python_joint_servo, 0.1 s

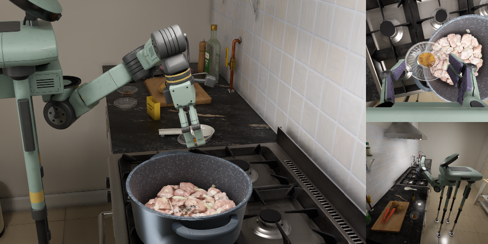R joints 31 124 84 60 79 106 -72, 518 -538 220, 27 -10 -96, -34 -94 0, 93. Torso joints 598. Base. Camera 144 -1512 693, 30 87 -39, 95 -32 2
arm.servo_j([0.534, 2.160, 1.470, 1.051, 1.381, 1.852, -1.259])
arm.gripper.move(0.093)
torso.move(0.598)
base.move(0.000, 0.000, 0.000)

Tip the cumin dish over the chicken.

arm.servo_j([0.659, 2.158, 1.527, 1.020, 1.549, 1.800, -1.291])
arm.gripper.move(0.089)
